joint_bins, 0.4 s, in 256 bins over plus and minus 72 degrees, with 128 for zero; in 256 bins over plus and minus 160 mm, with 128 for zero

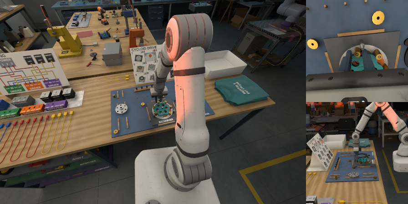R joints -6 30 120 0 30 -1, 512 44 60, 1 0 -100, 12 -99 0, 24. Torso joints 544. Base. Head -6 52. Camera -1 142 708, 61 -7 -79, -11 -99 0

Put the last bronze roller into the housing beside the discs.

125 124 125 128 136 131 56 128 128 128 128 128 128
